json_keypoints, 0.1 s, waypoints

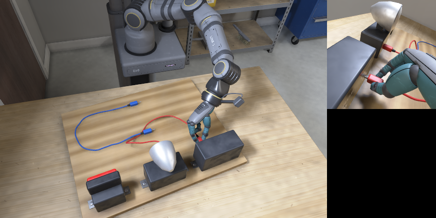R 643 80 56, 44 4 -90, 11 -99 1, 2, tips 12 30 104, 13 50 105, 6 38 54. Base. Camera 1035 -146 718, -62 17 -77, 24 97 2
{"arm": {"points": [589.7, 74.9, 163.5, 641.4, 90.8, 55.9, 643.7, 69.2, 56.0], "thumb": [12.3, 29.6, 104.1], "index": [13.4, 50.4, 104.8], "middle": [5.7, 37.5, 53.5]}, "base": [0.0, 0.0, 0.000]}

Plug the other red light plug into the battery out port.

{"arm": {"points": [594.4, 78.5, 163.3, 646.3, 93.6, 55.7, 648.5, 73.7, 55.8], "thumb": [16.3, 52.8, 94.0], "index": [17.4, 28.3, 93.7], "middle": [5.6, 37.2, 54.2]}, "base": [0.9, -0.6, 0.000]}
